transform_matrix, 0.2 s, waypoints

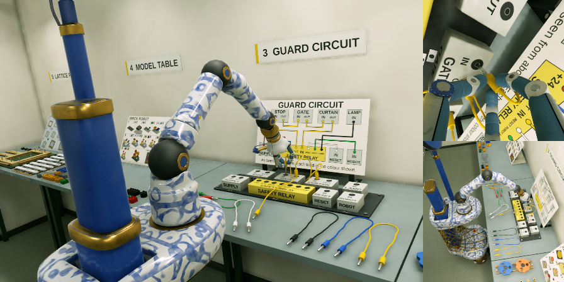R 719 12 844, 53 1 -85, 85 2 53, 14, tips 0 -18 146, 14 4 146, -12 4 146. Base. Camera -553 -697 1322, 73 64 -24, 63 -77 -12
matrix: -0.023 0.851 0.525 0.719 1.000 0.021 0.009 0.012 -0.004 0.525 -0.851 0.844; gripper: 0.014; thumb: 0.000 -0.018 0.146; index: 0.014 0.004 0.146; middle: -0.012 0.004 0.146
base: 0.000 0.000 0.000

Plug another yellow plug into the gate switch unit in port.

matrix: -0.023 0.851 0.525 0.718 1.000 0.022 0.009 0.013 -0.003 0.525 -0.851 0.839; gripper: 0.000; index: 0.006 0.003 0.143; middle: -0.004 0.003 0.143
